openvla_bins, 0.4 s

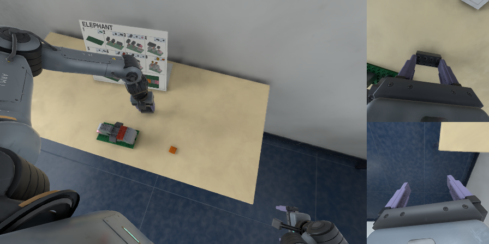R 365 374 634, 0 36 93, 7 -93 36, 94. L -184 -71 866, 0 36 93, 100 1 0, 57. Base. Camera 837, 0 -36 -93

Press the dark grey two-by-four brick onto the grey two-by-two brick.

128 128 128 128 128 128 255 100 142 84 128 98 50 127 128 128 128
